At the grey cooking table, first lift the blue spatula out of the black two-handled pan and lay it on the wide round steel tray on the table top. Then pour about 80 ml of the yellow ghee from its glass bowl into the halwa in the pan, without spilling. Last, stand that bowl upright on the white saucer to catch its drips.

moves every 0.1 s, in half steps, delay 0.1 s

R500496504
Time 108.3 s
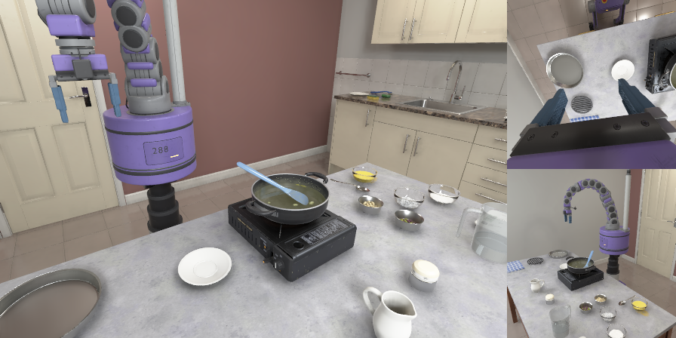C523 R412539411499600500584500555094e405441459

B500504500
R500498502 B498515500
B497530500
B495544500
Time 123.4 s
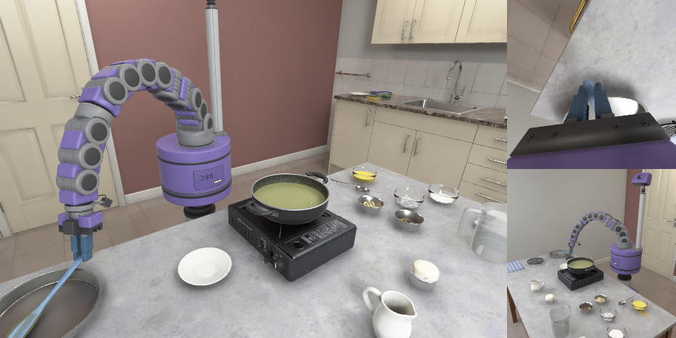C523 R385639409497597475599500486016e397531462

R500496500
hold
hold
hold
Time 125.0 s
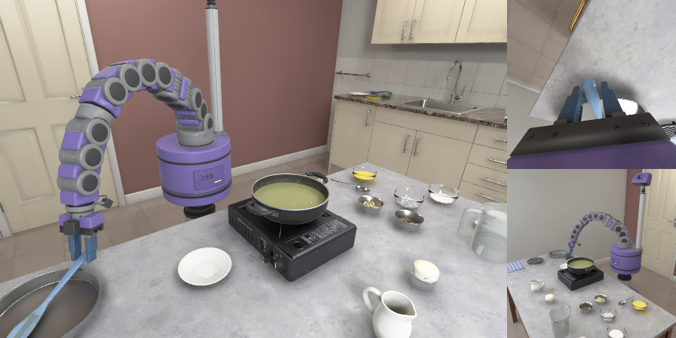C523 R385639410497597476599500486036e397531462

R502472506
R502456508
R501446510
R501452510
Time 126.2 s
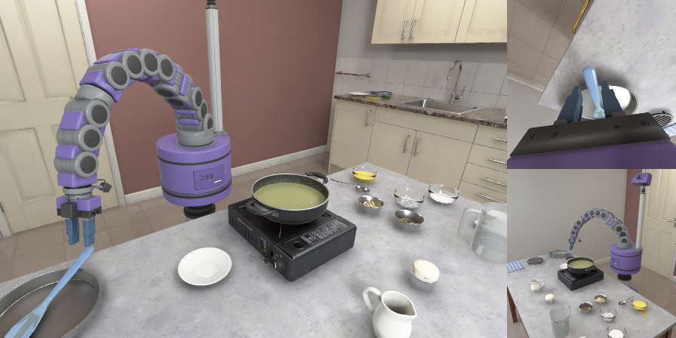C523 R386626412497597476599500486036e398520466

R542468529
R562458540502500498500
R575446547504498496500
R583442553
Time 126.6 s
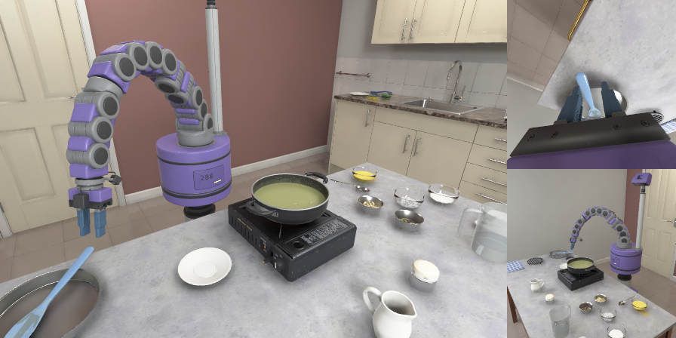C523 R395619418497597476599500486036e407510472

R585438553504500496500
R587440555504500494500
R587440553504498494500
R587442557
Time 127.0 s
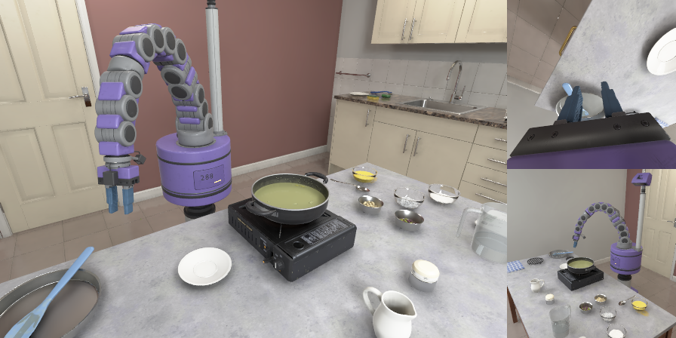C523 R413607429499597477599498486036e420497482

R589442558506498496500
R591448558506500494500
R591454558
R592458560504498496500
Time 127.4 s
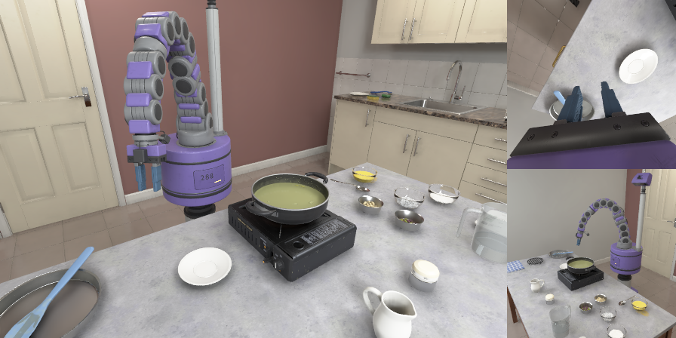C523 R431596441501598480599496486036e434487493

R594460560504498496500e569468548
R596468562506498494500e569474548
R600474564e565480550
R598478564506498496500e563484550
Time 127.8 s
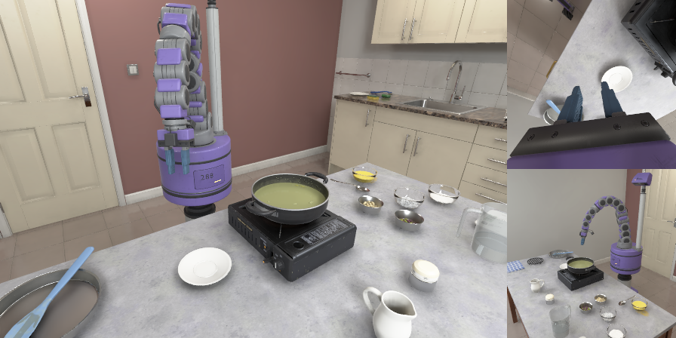C523 R450589454503598482599495486036e448481505

R598484564506498496500
R598488564504498494500
R600492564504498494500
R600496566
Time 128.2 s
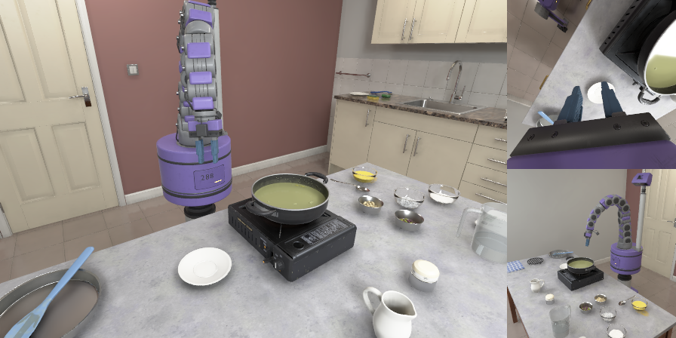C523 R471586467505599484599493487036e462479517

R600500566504500496500
R598498566506500496500
R598496564506498494500
R596498564
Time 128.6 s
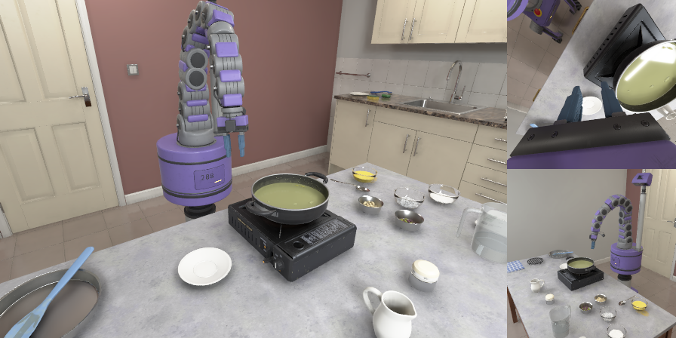C523 R491586480506599487599492487036e475480527

R596498566504498496500
R596498568506500496500
R594500566506500496500
R596498566504498494500
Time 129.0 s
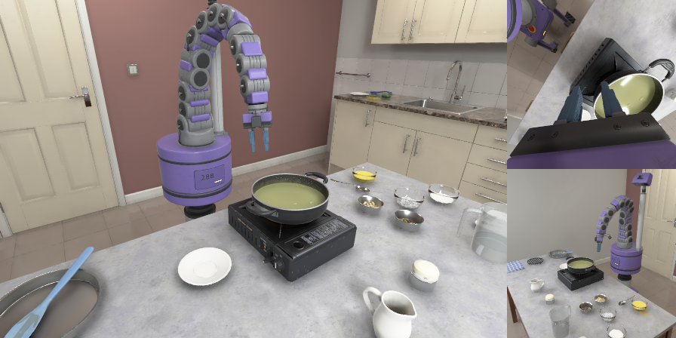C523 R512586493508599489599491487036e488482538

R598496564504498494500
R594496564
R592498564504500496500
R594496566504498494500
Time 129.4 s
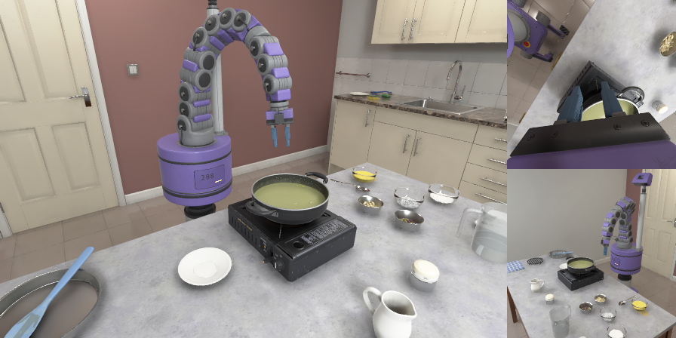C523 R532587506510599490599489487036e499485548

R596496564504498494500
R594498566
R594496566504498496500
R594498564506498494500
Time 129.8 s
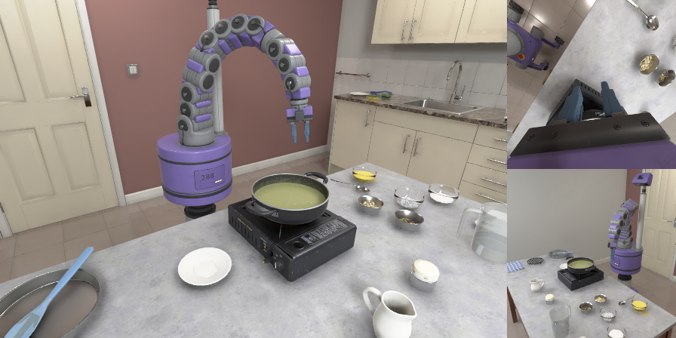C523 R553587520512599492598488488036e509489556

R594498562
R594498564504500494500
R592504564504500494500
R590514562
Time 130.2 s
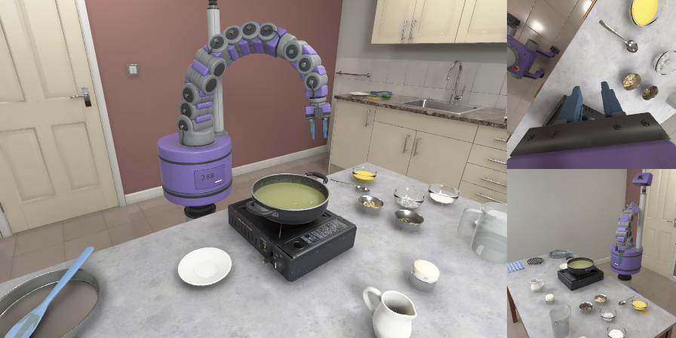C523 R573587533514599494598486488036e520496559

R590524560504498496500
R589536558504500494500
R583548553
R577556551
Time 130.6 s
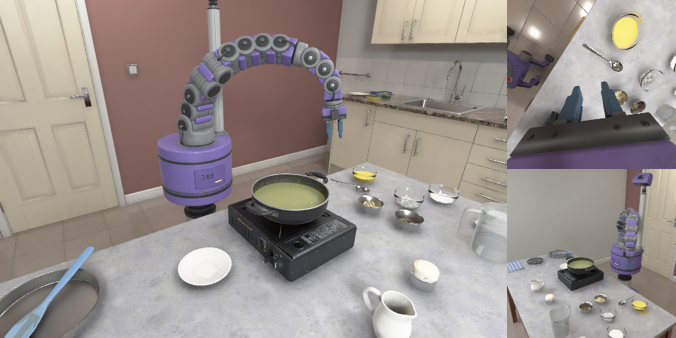C523 R593594545515599496598485488036e531508556

R569568546e561580482
R564574542e563580492
R556574536502500496500e558576500
R548568529e550574501
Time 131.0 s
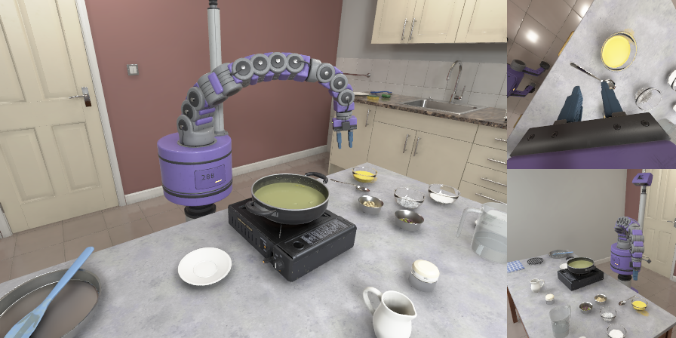C523 R607609555515599497598485488036e544525554

R535550522
R521530515
R509514509
R502502504
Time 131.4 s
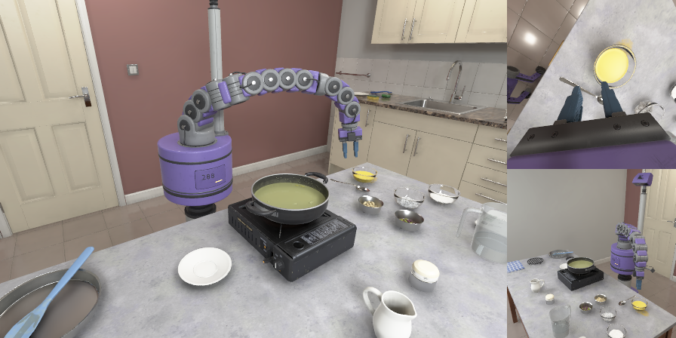C523 R615619560516599498598484488036e550534554

hold
hold
hold
R498496502
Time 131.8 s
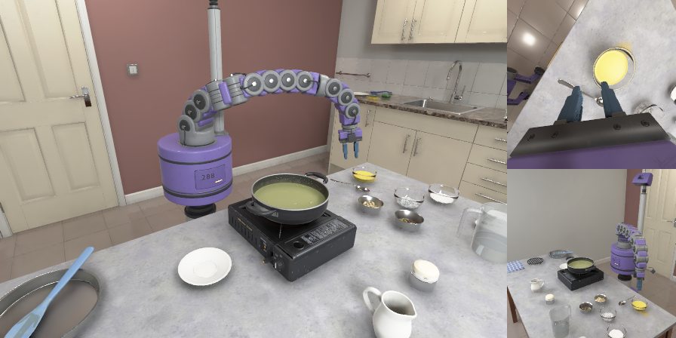C523 R615620560516599498598483488036e549533554

hold
R496496502
hold
hold
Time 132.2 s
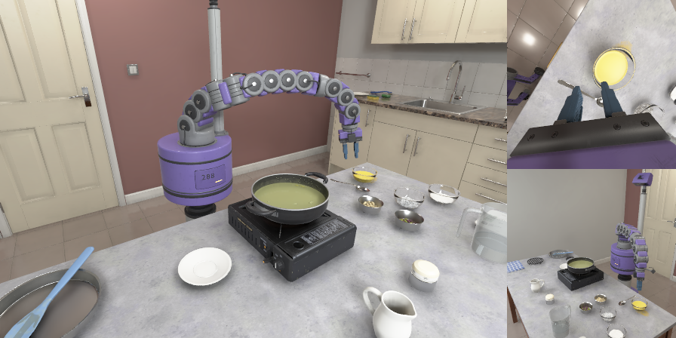C523 R615620560517599498598483488036e549533554

hold
R500508500500502500488
R504522500
R510538499
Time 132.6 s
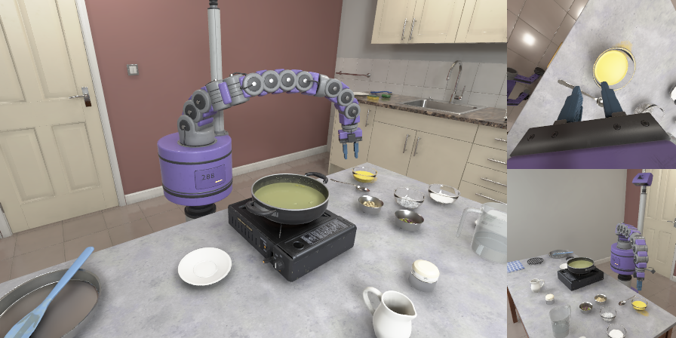C523 R615621560516599498598483487032e550536554

R514548499
R510550497
R508540497
R506532498
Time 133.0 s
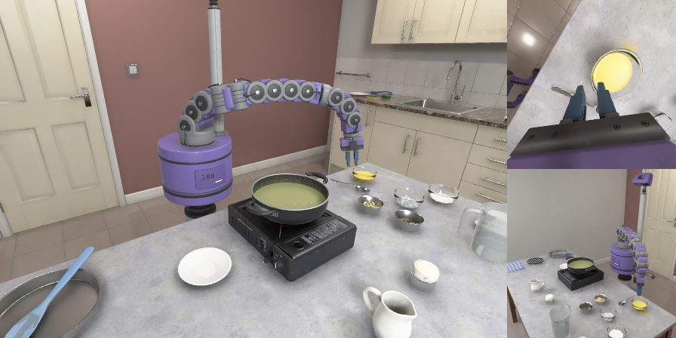C523 R618631559516599498598484487024e554545553

R504528500
R502524498
R500518498
R498510500
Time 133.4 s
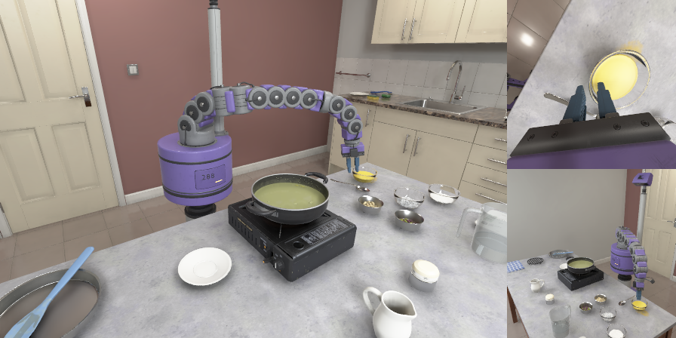C523 R620638559516599498598484487024e555551552

hold
hold
R498496500500500498476
hold
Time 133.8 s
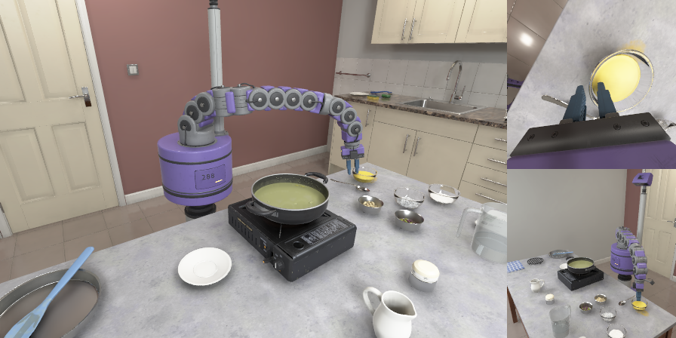C523 R620639559517599498598483487024e555551552

R498496502500500500500
hold
hold
hold
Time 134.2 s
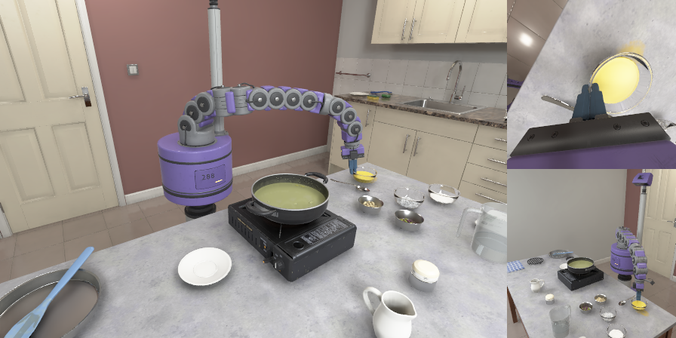C523 R620639559517599498598483487005e555551553

hold
hold
R496482500
R496464500
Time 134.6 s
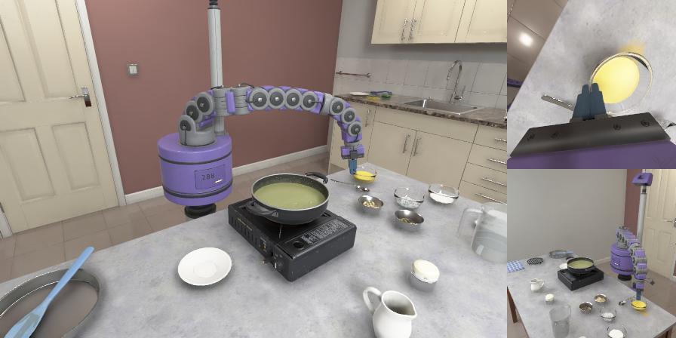C523 R620639559516599498598483487005e555550553

R492444498500504498500
R485430491500508498500
R471418476500514498500
R456416463502522500500
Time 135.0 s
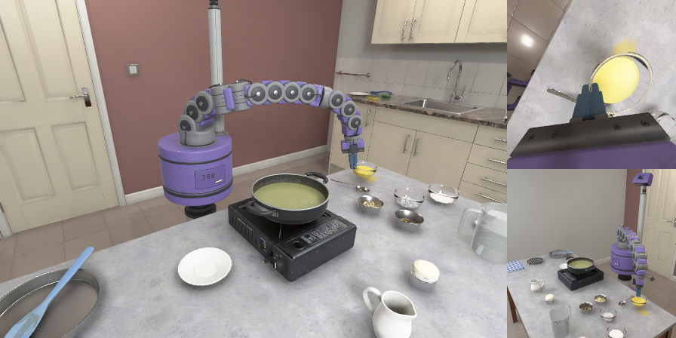C523 R618628557517599497597483483005e551538553

R447412457502528500500
R443412452500530500500
R441412452498530500500
R439414450500530500500
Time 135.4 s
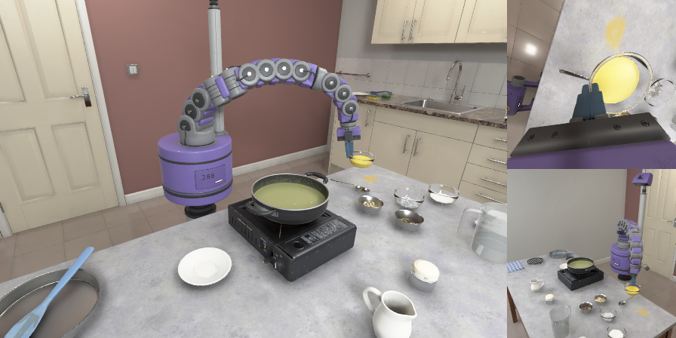C523 R607611547516599494591483463005e542517553

R437420446502532502500
R436424440502536502500
R436434438502538502500
R436442440502538502500
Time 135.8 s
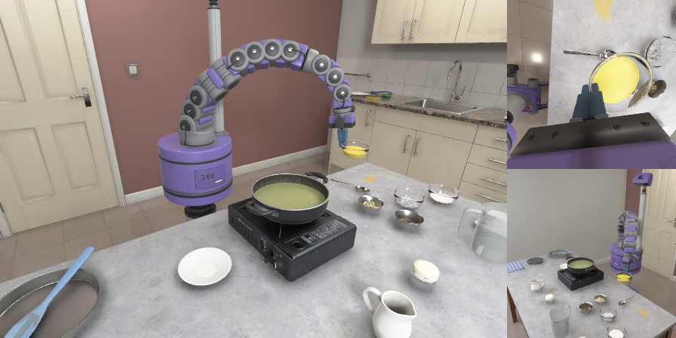C523 R594595535514599492579484441005e532502550

R434454438504538502500
R438458438504538500500
R440468438504536502500
R440474436506538502500
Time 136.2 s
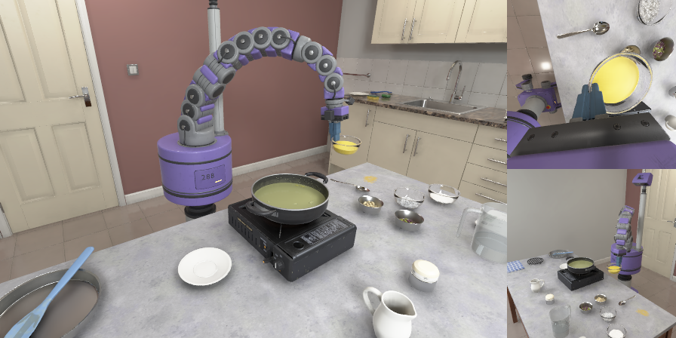C523 R581586522510599492560487421005e524494543

R442480438506538502500
R442484440506538502500
R442488440506538502500
R442492438508536500500
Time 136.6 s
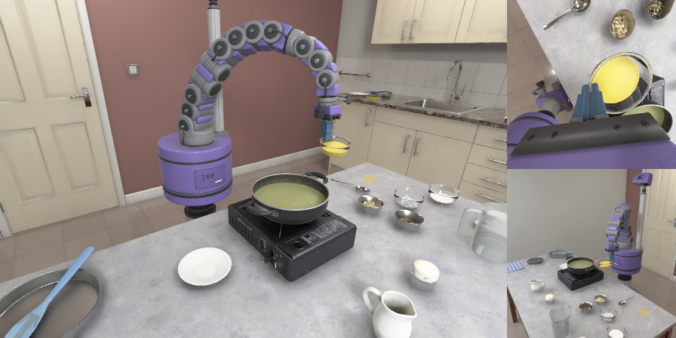C523 R569583509506600495536493407005e517490534

R442492440508536500500
R442492440506538502500
R443492442506538504500
R444492440508536502500
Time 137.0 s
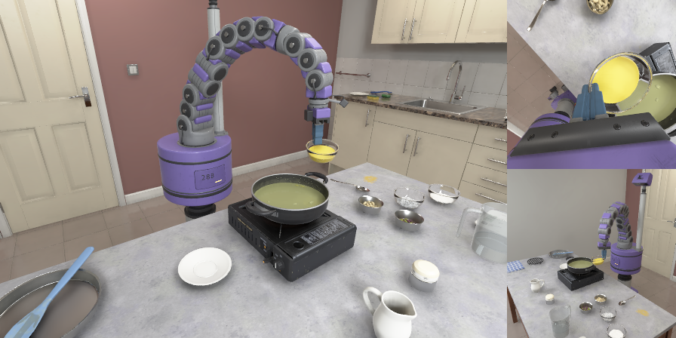C523 R557583496504600499509499400005e511489523

R444492440506536500500
R444492440506536502500
R445492445506536502500
R449492447506532502500
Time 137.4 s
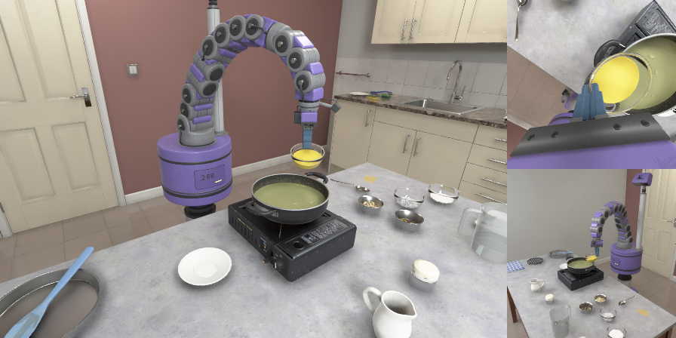C523 R545582483503600505482505402005e504488512

R458492461504524502500
R472494474502518500500
R487496489
R494496498500502500500
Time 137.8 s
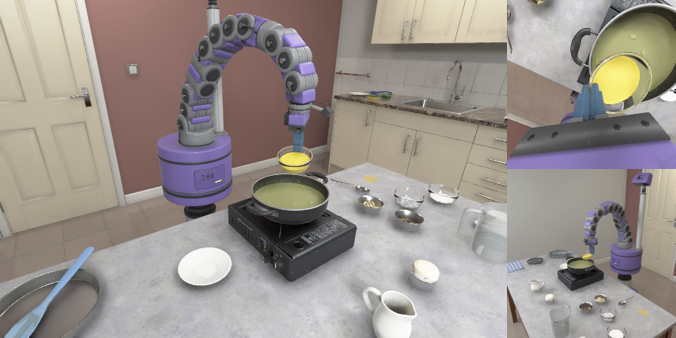C523 R538581475503600507465508407005e500488507

hold
hold
hold
hold
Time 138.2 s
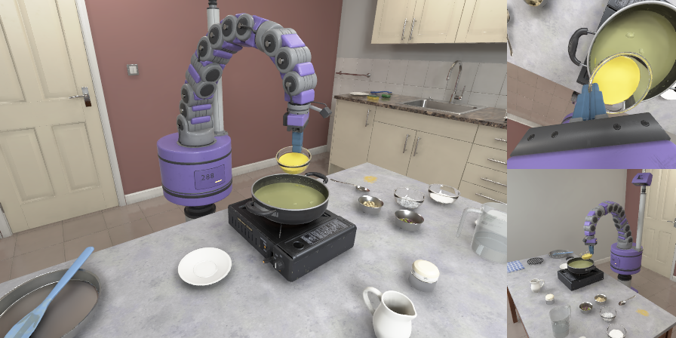C523 R538581475503600507465508407005e500488507

hold
R496496500
hold
hold
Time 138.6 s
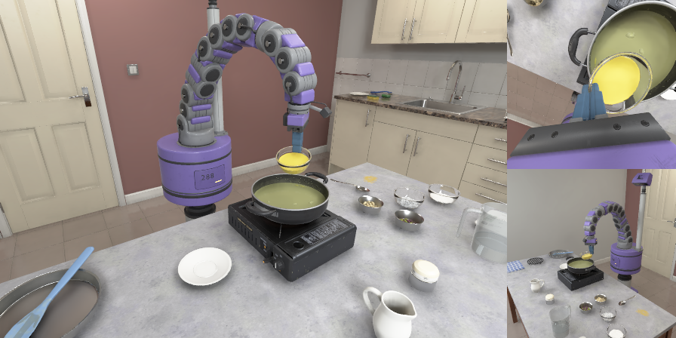C523 R538581475503600507465508407005e500488507

hold
hold
hold
hold
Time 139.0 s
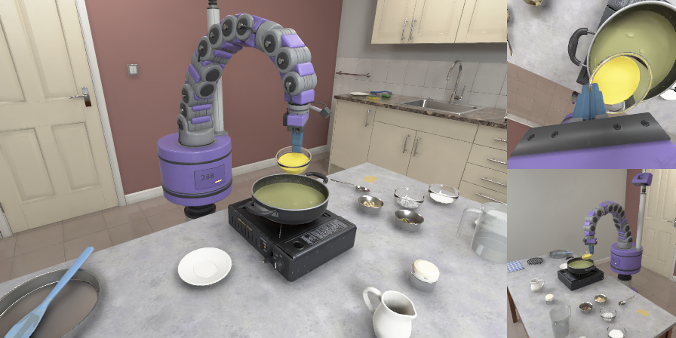C523 R538581475503600507465508407005e500488507

hold
R500494496502504498500
R504492492508510495500
R509488487515520491500
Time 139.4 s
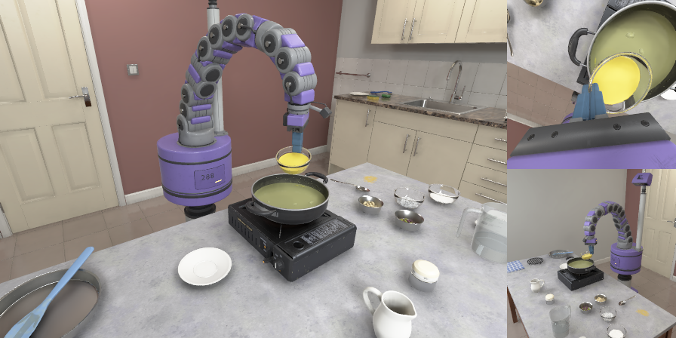C523 R539581475504599509463510407005e499489504

R513486481519526487500
R515484477523530481500
R513484477523532479500
R511482477523532479500
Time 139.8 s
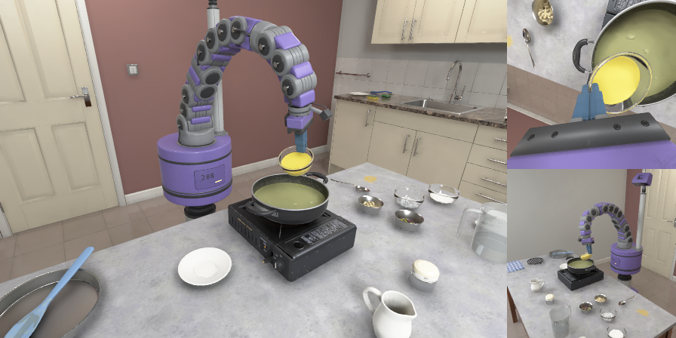C523 R543579471518596523448529419005e493491492

R511482477523532479500
R509482477523532477500
R508482474524532475500
R504480474522532475500
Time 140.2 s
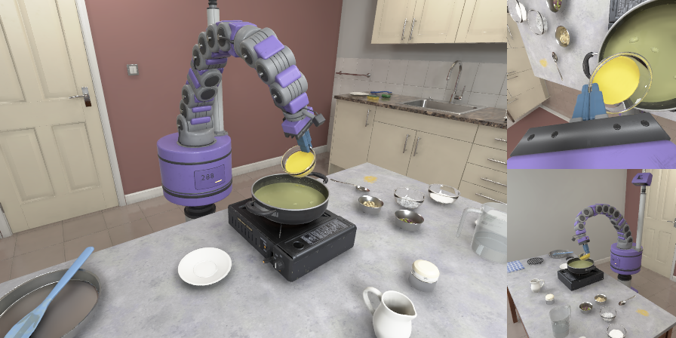C523 R546576466539586532438551440005e483495483

R500482474520532473500
R494480474516532473500
R490480473516532471500
R486480473516532469500
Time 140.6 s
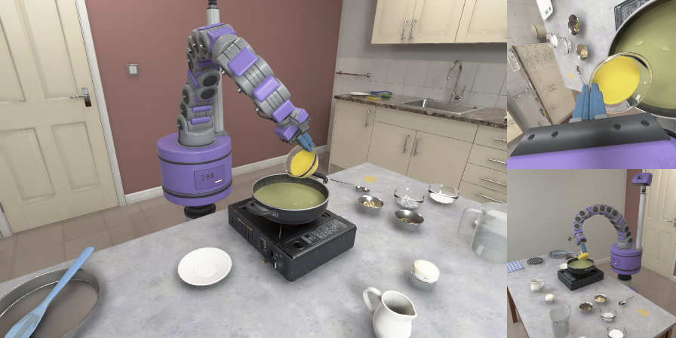C523 R546573460563571531438570464005e469498477

R482482475514530469500
R477480477512528467500
R475480480512526465500
R471486482510524463500
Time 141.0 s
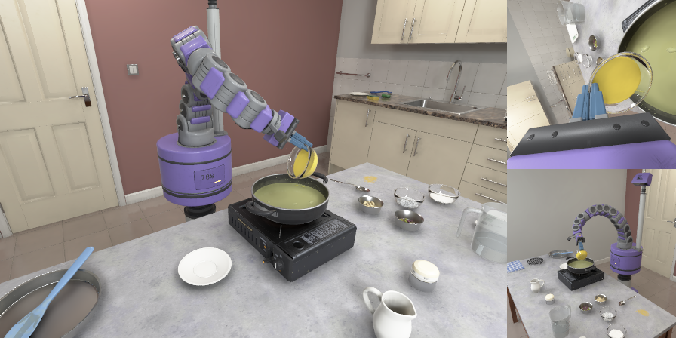C523 R543570455584550521453587485005e451507475

R467488486508522462500
R465488490506520460500
R462486492505518458500
R460488496505514456500
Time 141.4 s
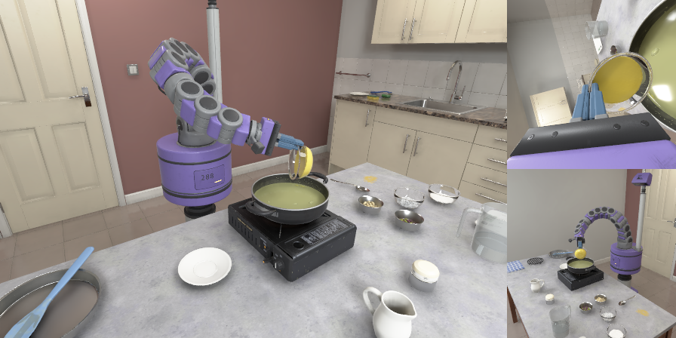C523 R537567451597522508478598496005e432524477

R458490497503512456500e452570491
R458494497501510456500e467570488
R458498499501508456500e477574485
R460494506499504454500e489572481
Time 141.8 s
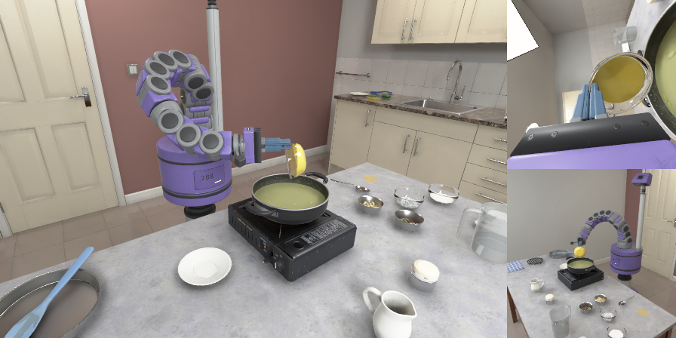C523 R528566450599489500511599500005e423540476

R458498505497502454500e504568470
R462498504497502458500e514556465
R470496504496500462500e524546465
R478496505496498472500e526538472
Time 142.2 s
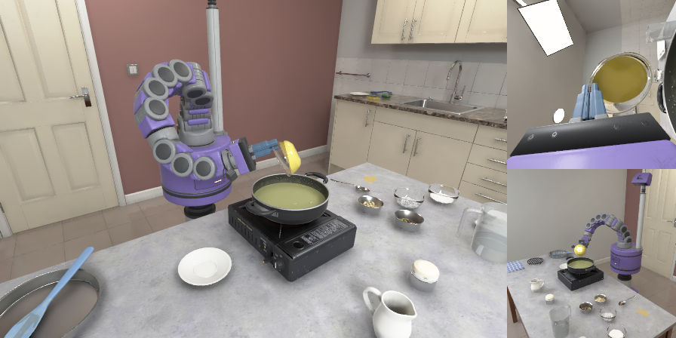C523 R519566450591458496542591499005e424553470

R488498505497498480500e523528479
R496496506e517514487
Re510504493
hold
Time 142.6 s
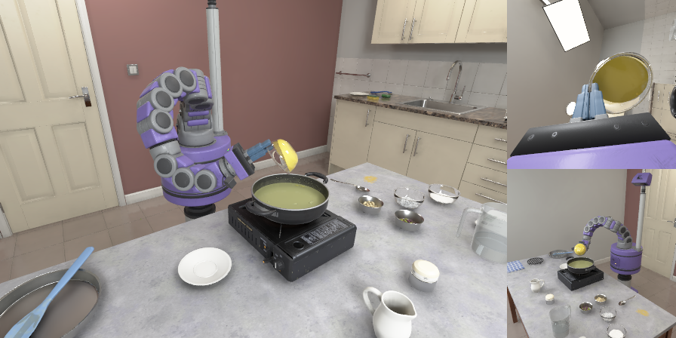C523 R517565450585448497552585498005e426556467

hold
hold
hold
hold
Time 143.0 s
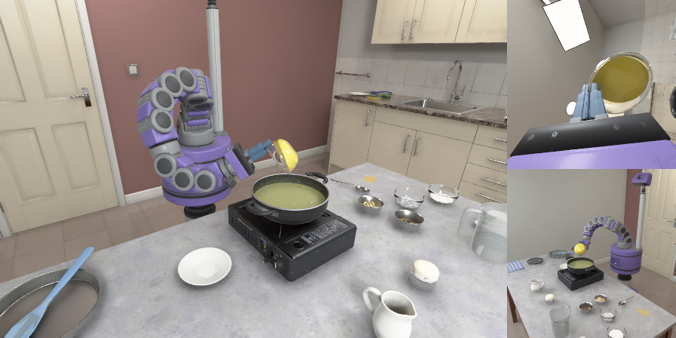C523 R517566450585448498552585498005e426556467

R474362532478494467500
R454274555463488446500
R487436523489496483500
R532638472524508528500
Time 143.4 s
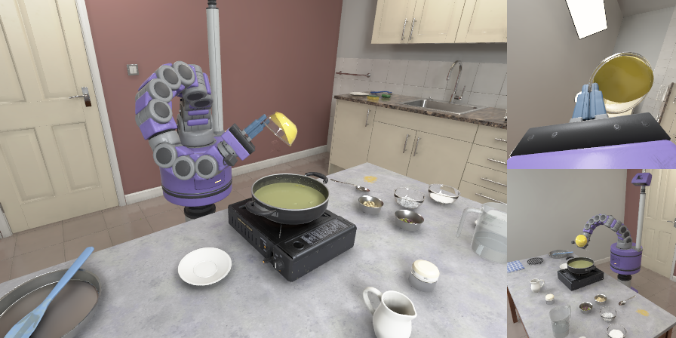C523 R511538457572432511569571489005e425547469

R511540489508502506500
R468354536476492468500
R489450517493498492500
R532634474522508529500
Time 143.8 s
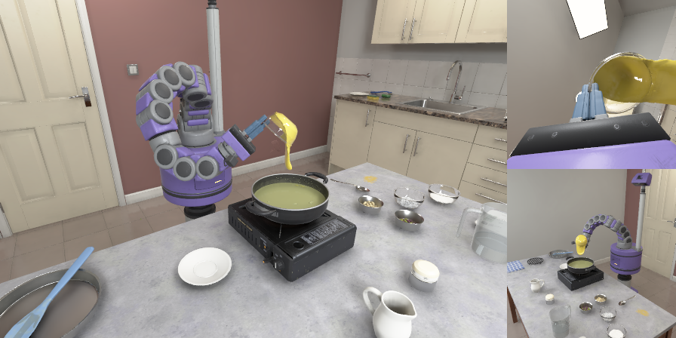C523 R511539457572431510569571490005e425547469

R511538491506502506500
R468356536476492468500
R489452517492498494500
R532634474522506529500
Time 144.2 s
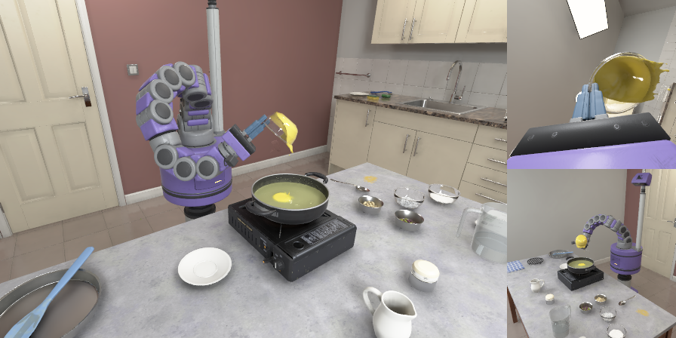C523 R511539457572431510569571490005e425547469

R511538489506502506500
R468354534476494468500
R489452517493498492500
R536658468528508534500
